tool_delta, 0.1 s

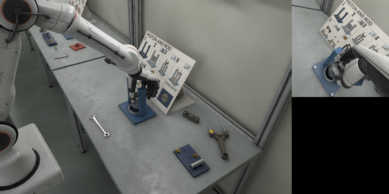R -35 685 873, -9 99 -7, 56 11 82, 54, tips 21 30 176, 30 110 178, 6 101 176, -18 101 173, -39 105 155. Base. Camera 778, 0 62 79, 100 0 0

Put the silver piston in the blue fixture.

R501499502501500499485t503529493i499474495m500496499r500501500l500500500
